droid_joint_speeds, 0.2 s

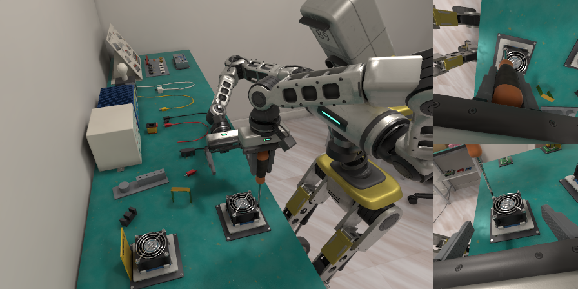R joints 87 68 -103 121 -33 29 -75, 382 -81 125, 11 92 -38, 99 -12 0, 110. L joints 148 16 -128 106 -37 69 142, 365 57 223, 0 0 -100, 99 -14 0, 29. Torso joints 367. Base. Camera 649 517 694, -28 -76 -59, -93 37 -3

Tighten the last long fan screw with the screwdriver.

[0.00, 0.00, 0.00, 0.00, 0.00, 0.00, 0.00, 0.00, 0.00, 0.00, 0.00, 0.00, 0.00, -0.01, 0.02, 1.00, 0.000, 0.000, 0.000, 0.00]
